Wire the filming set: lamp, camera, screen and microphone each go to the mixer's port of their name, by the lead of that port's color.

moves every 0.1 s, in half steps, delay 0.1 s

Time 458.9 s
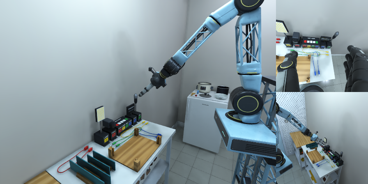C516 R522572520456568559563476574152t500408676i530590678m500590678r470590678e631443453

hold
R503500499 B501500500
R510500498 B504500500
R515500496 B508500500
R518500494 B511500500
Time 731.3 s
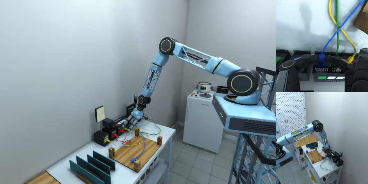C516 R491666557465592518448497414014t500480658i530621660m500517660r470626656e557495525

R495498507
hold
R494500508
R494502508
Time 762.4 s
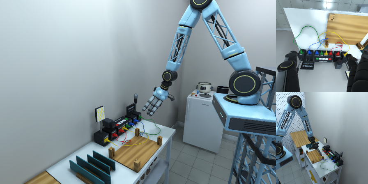C516 R534608515469593521445500416152t500407676i530625657m500591678r470624657e588434481

hold
hold
hold
hold
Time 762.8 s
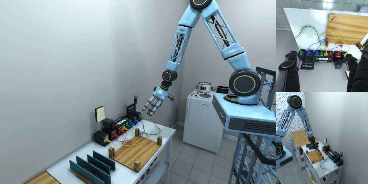C516 R534608515469593521445500416152t500407676i530625657m500591678r470624657e588434481

hold
hold
hold
hold
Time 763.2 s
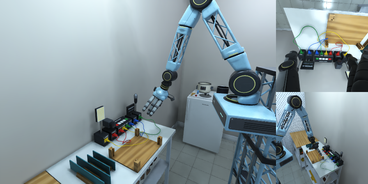C516 R534608515469593521445500416152t500407676i530625657m500591678r470624657e588434481

done
